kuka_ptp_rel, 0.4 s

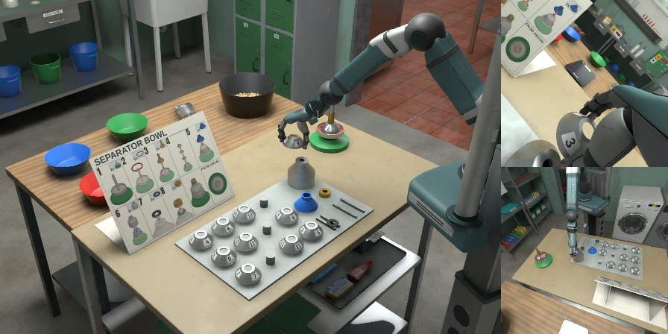R joints -30 36 104 2 0, 574 313 156, 1 1 -100, 87 49 1, 69, tips 15 5 124, 24 88 125, 7 89 125. Torso joints 755. Base. Camera -883 1121 1158, 76 -34 -55, -41 -91 0

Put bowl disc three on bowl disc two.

PTP_REL {A1 8.68, A2 -1.42, A3 -3.51, A4 5.29, A5 0.02}
GRIP(54.1)
